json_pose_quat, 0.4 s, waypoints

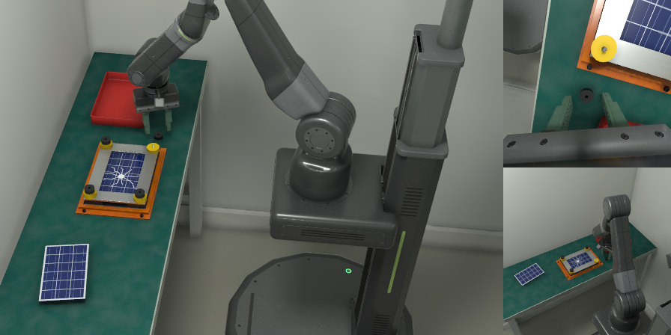R 489 -178 43, 0 0 -100, 93 36 0, 45. Base. Camera 167 1401 1376, 3 -74 -68, -100 -8 4
{"arm": {"position": [0.489, -0.178, 0.043], "rotation": [0.000, -0.565, -0.825, -0.001], "gripper": 0.045}, "base": [0.000, 0.000, 0.000]}

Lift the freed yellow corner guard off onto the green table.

{"arm": {"position": [0.488, -0.119, 0.076], "rotation": [-0.001, -0.671, -0.741, -0.001], "gripper": 0.046}}
